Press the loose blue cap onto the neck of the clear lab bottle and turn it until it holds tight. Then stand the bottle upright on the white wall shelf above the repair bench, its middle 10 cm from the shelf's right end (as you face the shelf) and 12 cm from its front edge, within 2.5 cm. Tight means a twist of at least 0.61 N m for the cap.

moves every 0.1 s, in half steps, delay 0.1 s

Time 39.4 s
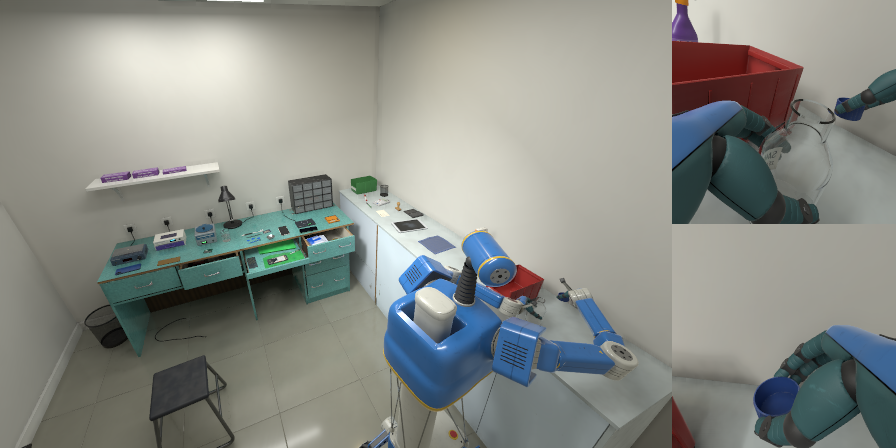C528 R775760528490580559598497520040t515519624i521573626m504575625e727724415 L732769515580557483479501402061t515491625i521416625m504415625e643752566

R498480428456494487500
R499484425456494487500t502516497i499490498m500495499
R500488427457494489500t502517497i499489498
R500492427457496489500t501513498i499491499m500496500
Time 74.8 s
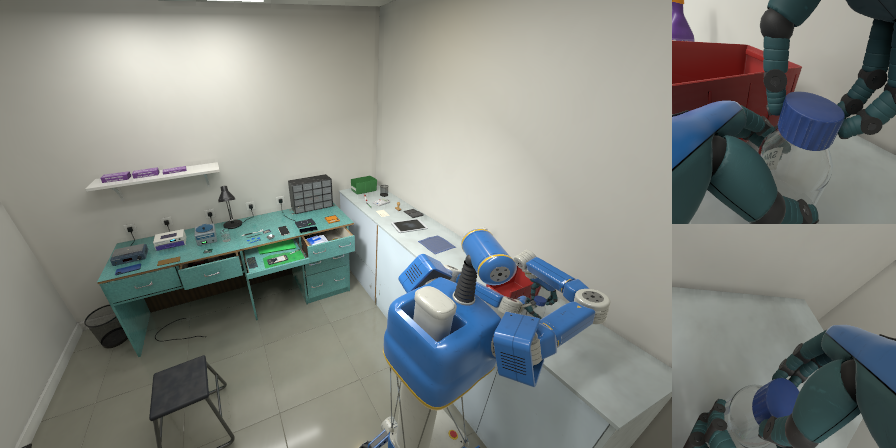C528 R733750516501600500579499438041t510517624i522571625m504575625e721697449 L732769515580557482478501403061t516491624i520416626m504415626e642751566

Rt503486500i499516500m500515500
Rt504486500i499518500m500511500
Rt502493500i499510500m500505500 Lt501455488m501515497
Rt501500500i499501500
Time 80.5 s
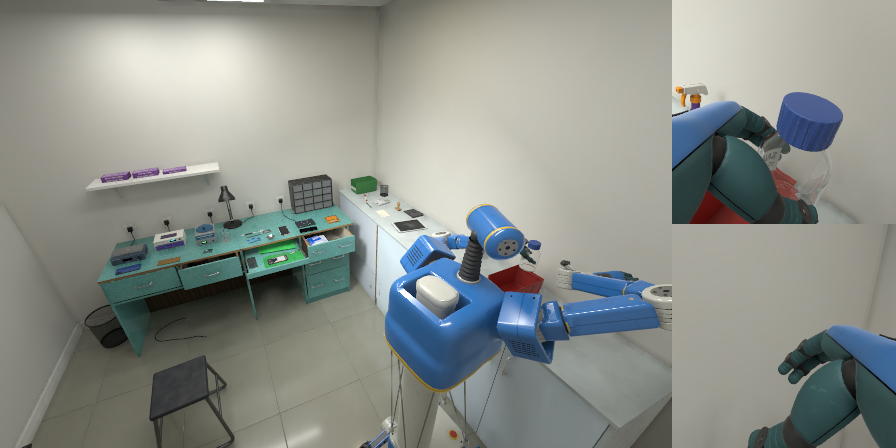C528 R762690472574562527567439458065t515507624i521587626m504586626e712643394 L718699533579557478472501404061t514491624i520416625m504415626e631704583

R497446499e501450504 L498444501e500448500
R496444500e501450504 L498444501e500448500
R496448500e502452506 L496448500e500450500
R496446500e501452504 L496448500e500452500
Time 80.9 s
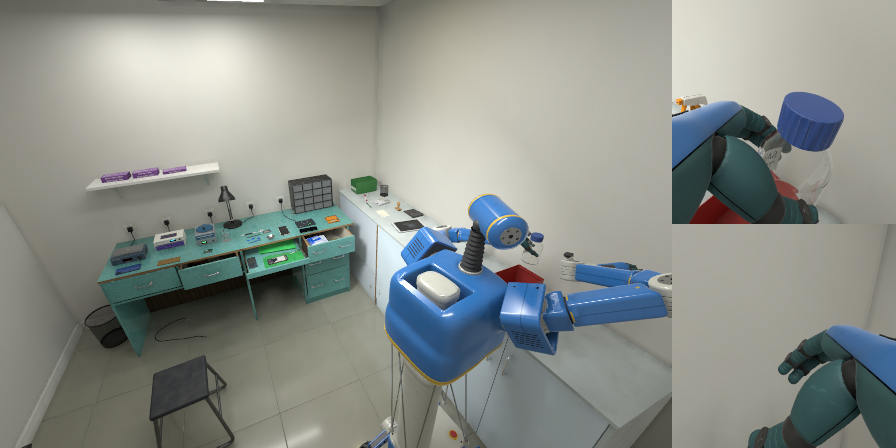C528 R762680472574562527567439458065t515507624i521587626m504586626e713633394 L718689533579557478472501404061t514491624i521416626m504415626e631695583

R497446499e501452504 L496444500e502450499
R497448499e501452504 L497446499e502450499
R497448499e501452504 L497446499e500450500
R496448500e501452504 L497448499e500450500
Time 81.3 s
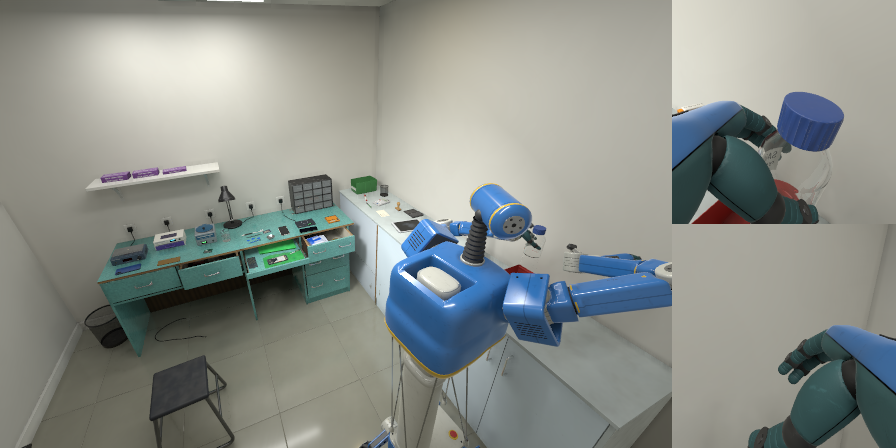C528 R762671472574562527567439458065t515507624i521587626m504586626e713623394 L718680533579557478472501404061t514491624i521416626m504415626e631685583

R496450500e501452504 L496448500e500452500
R496456500e503454507 L496454500e498456501
R497464499e505458509 L496464500e496462500
R497474499e505472507 L496476500e496474501
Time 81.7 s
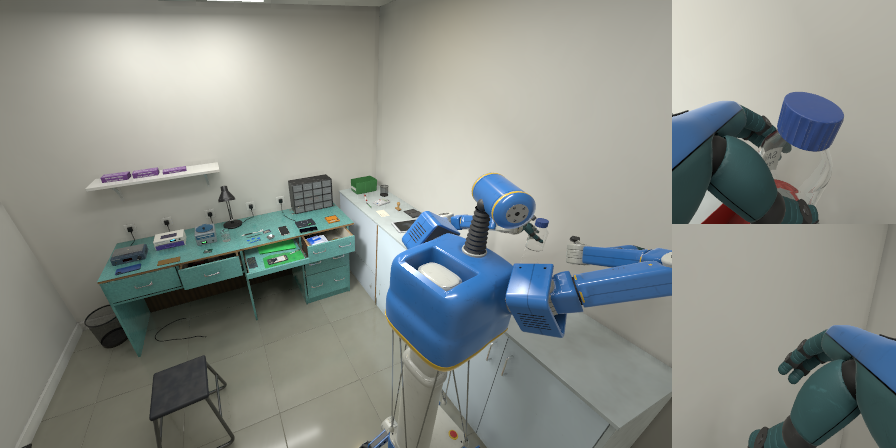C528 R762663472574562527567438458065t515507624i521587626m504586626e713615395 L718672533579557478472501404061t515491624i521416626m504415626e631677583

hold
hold
hold
L497492499
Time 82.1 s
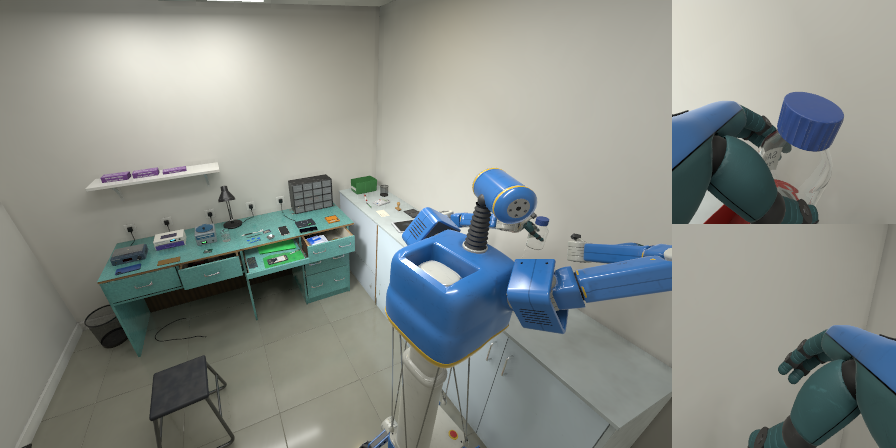C528 R762662472574562527567438458065t515507624i521587626m504586626e713613395 L718671533579557478472501404061t515491624i521416626m504415626e631675583

Lt506455488i499530494
hold
B500501500
B499505501
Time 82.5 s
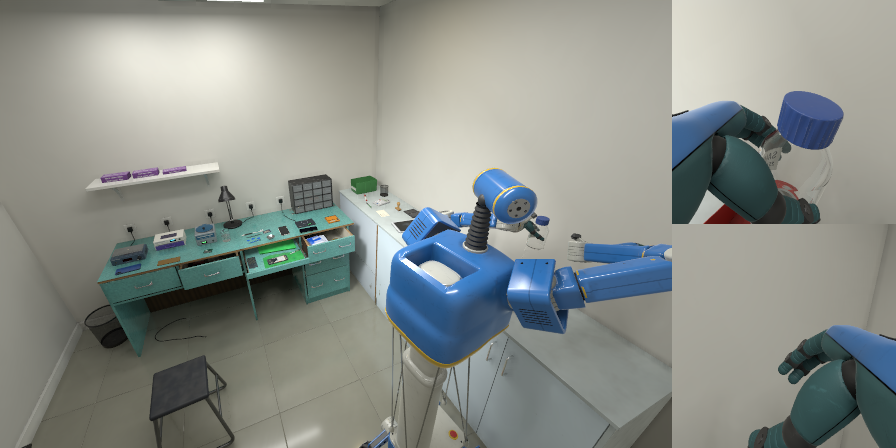C528 R762662472574562527567439458065t515507624i521587626m504586626e713613395 L718671533579557478472501404061t516491624i521416626m504416625e631675583

B497511503
B496518504
B495524505
B494531506
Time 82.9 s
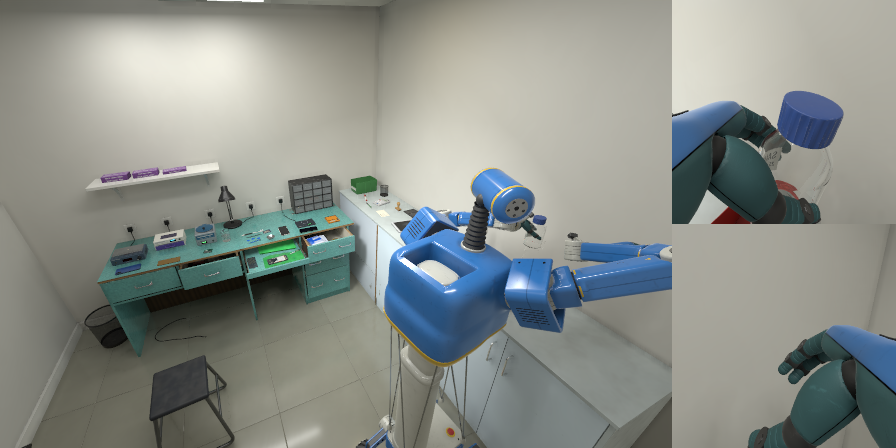C528 R758662477573562528567439458065t515507624i521587626m504586626e709613401 L714670538579558479473501404061t517491624i521416626m504416625e625675589

B492536508
B491541509
B489546511
B488551512
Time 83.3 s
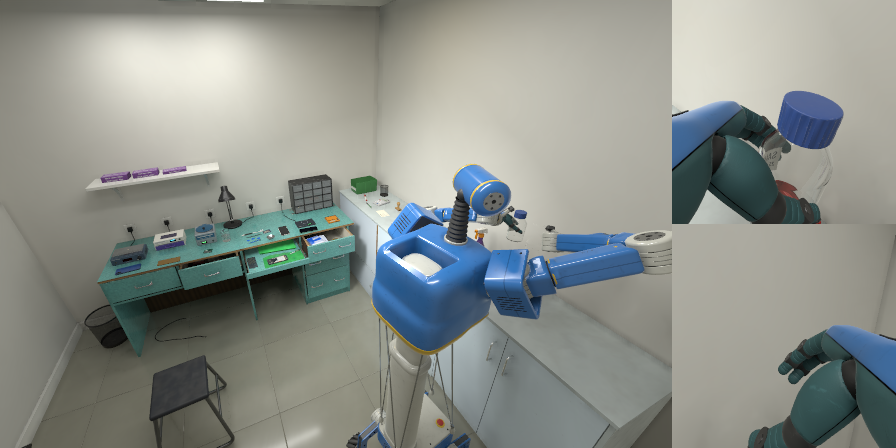C528 R746662495573562529568439460065t515507624i521587626m504586626e699613417 L700671555580557481476501403061t517491624i521416626m504416625e609675602

B487555512
B487559513
R494496500 Lt503455488 B486563514
B485566515
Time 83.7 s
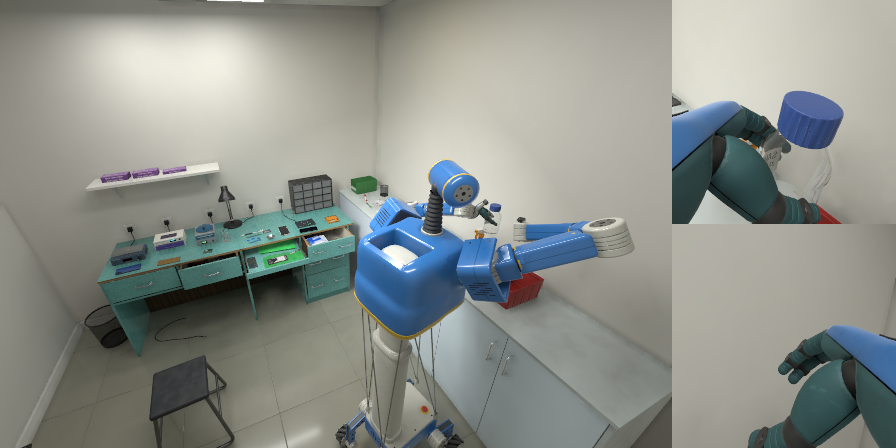C528 R727662518572562532570439463065t515507624i521587626m504586626e684613439 L679670576580557484479501402061t516491624i521416626m504416625e587675620

B484569516
B484572517
B483574517
B483575517
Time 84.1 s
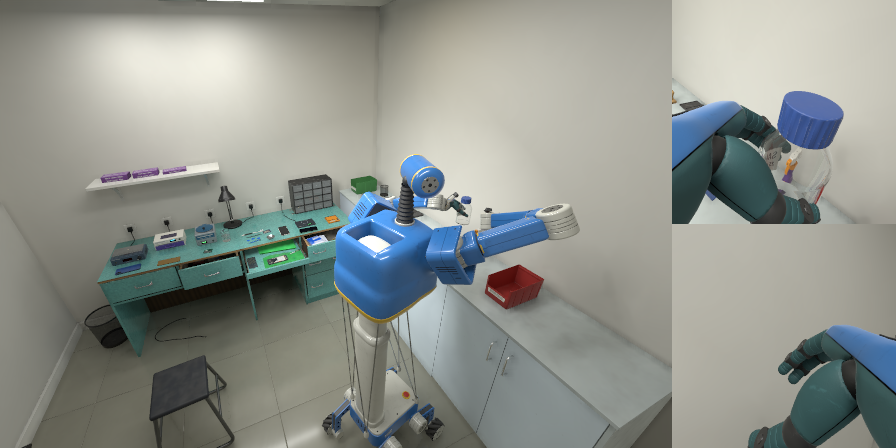C528 R704662546570562535571439466065t515507624i521587626m504586626e664613464 L653670602581557487484501401061t516491624i521416626m504416625e560675641

B482576517
B483576517
B482577517
B483575517
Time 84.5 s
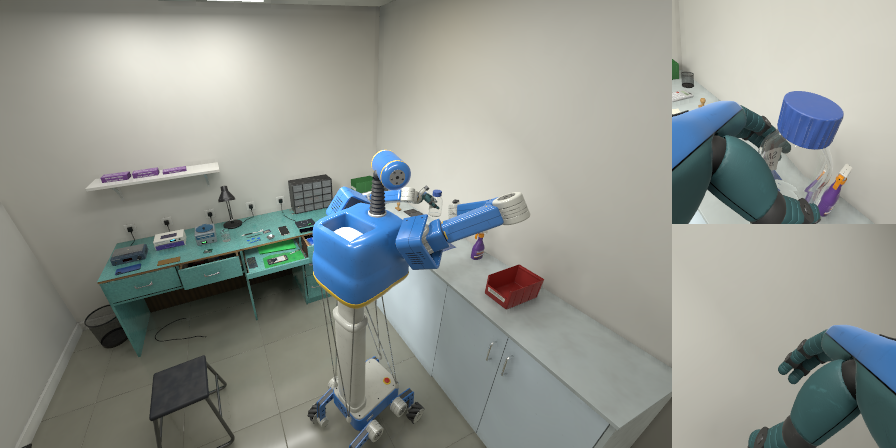C528 R677662575568562539573439470065t515507624i521587626m504586626e642613491 L624670628582557491489501401061t516491624i521416626m504416625e529675663

B483574517
Lt502455488 B484571516
B484570516
B484567515
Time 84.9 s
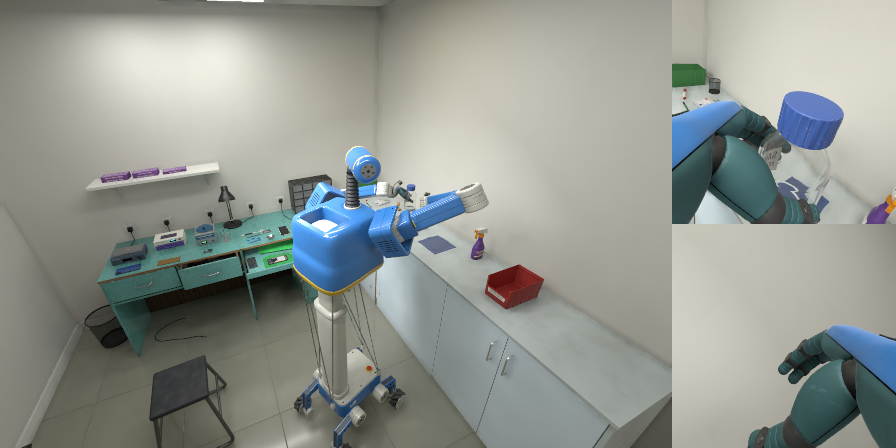C528 R650662601567562542574438473065t515507624i521587626m504586626e620613515 L594670652582557495493501400061t515491624i521416626m504415625e499675681

B485565515
B486560514
B487557513
B489551511
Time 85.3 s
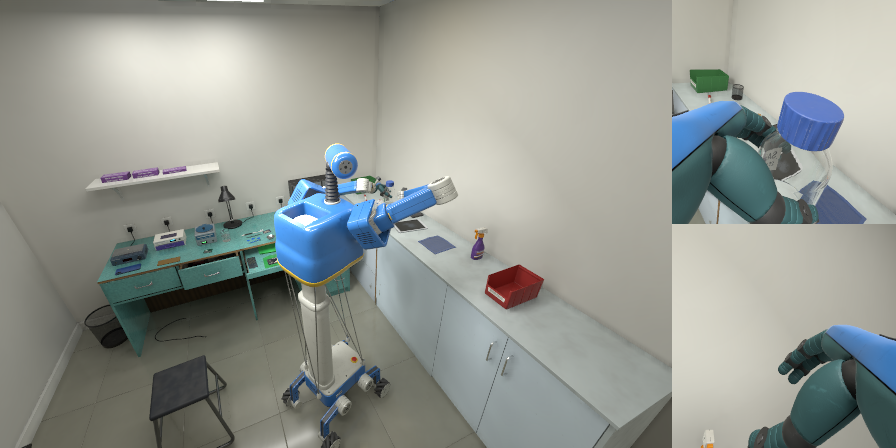C528 R626661622565562544575438476065t515507624i521587626m504586626e599613535 L568670671582557498497501400061t515491624i521416626m504415625e472675696

B490547511
B491542510
B491537508
B493531507
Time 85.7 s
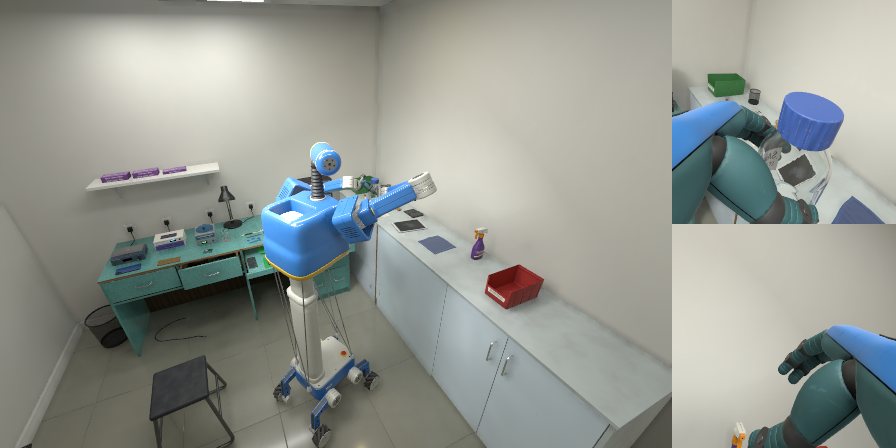C528 R609662637564562546576438478065t515507624i521587626m504586626e585613548 L550671684582557501500501400061t515491624i521416626m504415625e453675706

B494525506
B496519504
B497513503
B499507502
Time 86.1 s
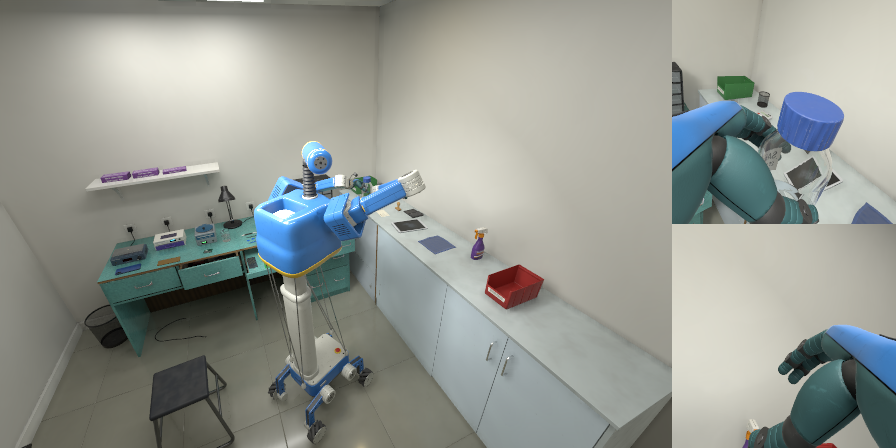C528 R601661643563562547576438479065t515507624i521587626m504586626e578613554 L541670689582557502502501400061t515491624i521416626m504415625e444675710

B501504503
B503509508
B505518517
B508528527
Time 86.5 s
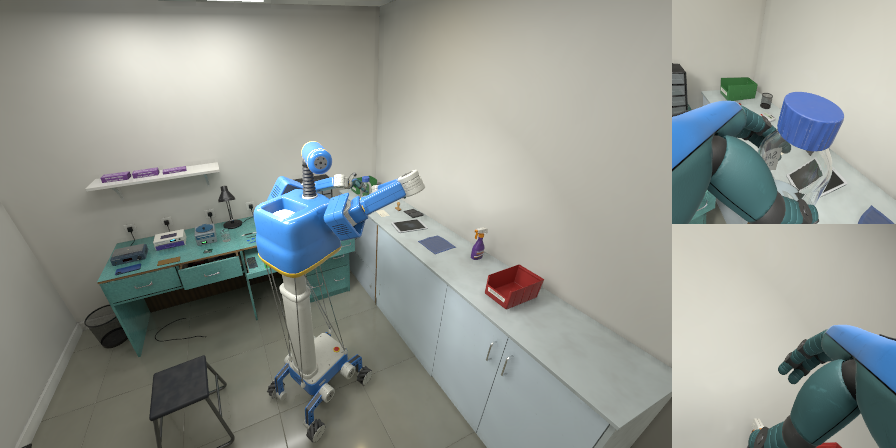C528 R600662647561562549577439481065t515507624i521587626m504586626e576613561 L539670692582558504504502400061t515491624i521416626m504415625e438675714

L480498514497500499500 B510538536
B512547544
B514553551
B516559558
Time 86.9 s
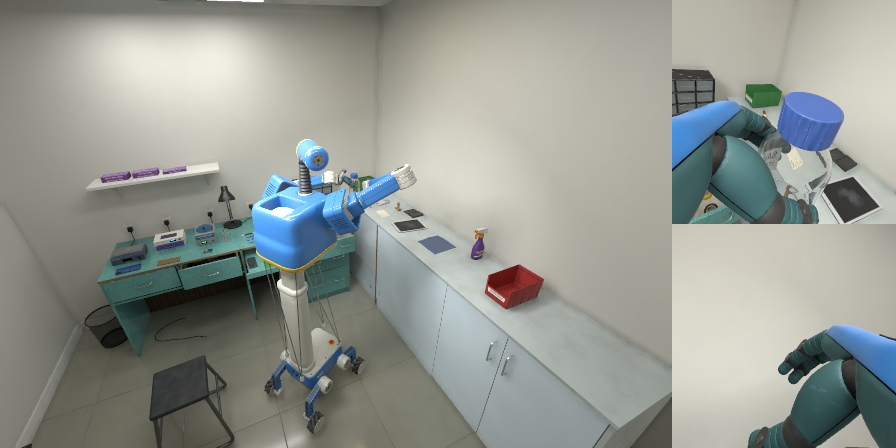C528 R579662682555562556579439491065t515507624i521587626m504586626e567613593 L514671718581558514516501401061t515491624i521416626m504415625e410675726

B516563562
L498494494t505455488i499530494m501517496 B516567565
B516569568
B517571570
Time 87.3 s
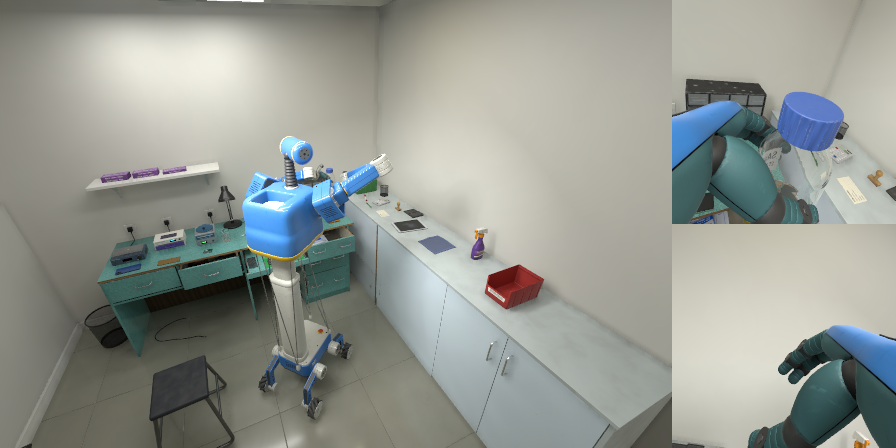C528 R542662727544562565579439505065t515507624i521587626m504586626e547613636 L470671751577558528534500406061t515491624i520416625m504415625e369675740

B517570568
B517568566
B516565563
B515561560
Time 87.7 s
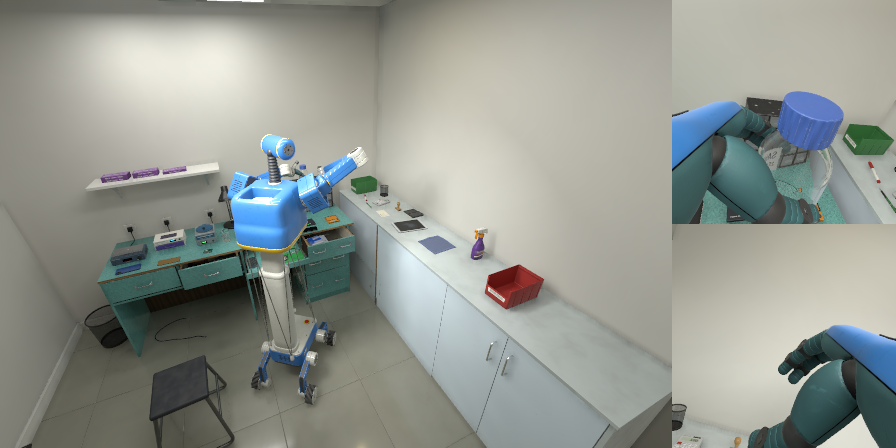C528 R495662766531562572576438520065t515507624i521587626m504586626e519613677 L420671776570557542551500414061t515491624i520416625m504415625e325675745

B514556554
B512548547
B511540540
B509532532
